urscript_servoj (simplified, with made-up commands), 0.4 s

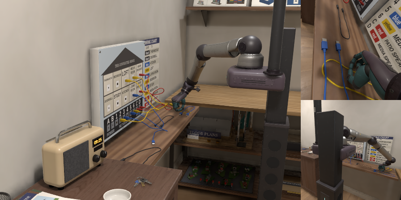R joints 39 100 -35 37 -98 -71 45, 515 -377 -4, 4 -4 -100, 63 77 0, 0, tips 18 36 106, 21 49 107, 7 44 64, -10 41 57, -21 41 52. Torso joints 865. Base. Camera -33 1818 624, 31 -92 -24, -95 -33 1
servoj([0.6810, 1.7422, -0.6104, 0.6371, -1.7071, -1.2414, 0.7936])
rq_move(255)
set_thumb([0.018, 0.036, 0.106])
set_index([0.021, 0.049, 0.107])
set_middle([0.007, 0.044, 0.064])
set_ring([-0.010, 0.041, 0.057])
set_little([-0.021, 0.041, 0.052])
set_torso([0.865])
set_base([0.000, 0.000, 0.0000])

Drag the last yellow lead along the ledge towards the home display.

servoj([0.6592, 1.7350, -0.5974, 0.6451, -1.6759, -1.1899, 0.8586])
set_thumb([0.018, 0.044, 0.102])
set_index([0.021, 0.042, 0.103])
set_middle([0.007, 0.044, 0.063])
set_ring([-0.010, 0.042, 0.056])
set_little([-0.021, 0.041, 0.051])
set_base([0.000, 0.000, 0.0002])
